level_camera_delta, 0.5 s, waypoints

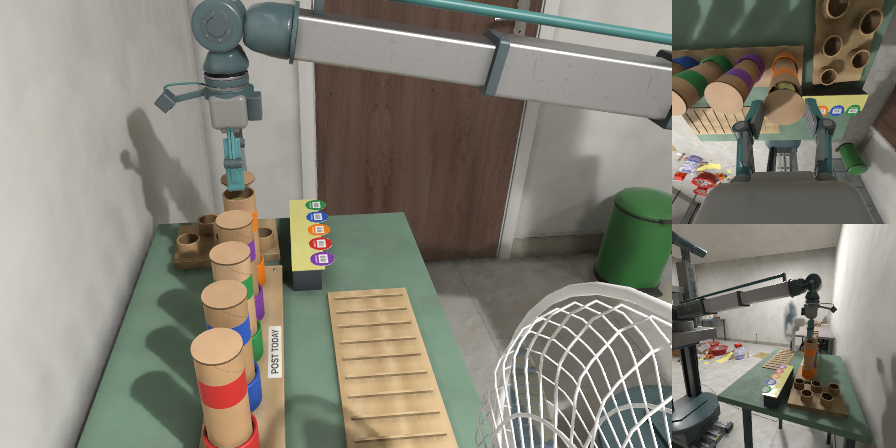R -157 370 773, 0 100 -1, -10 1 100, 52. Base. Camera 599, 0 51 86, 100 0 0

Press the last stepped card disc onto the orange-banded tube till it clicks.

R500522501500500500492 B500500500
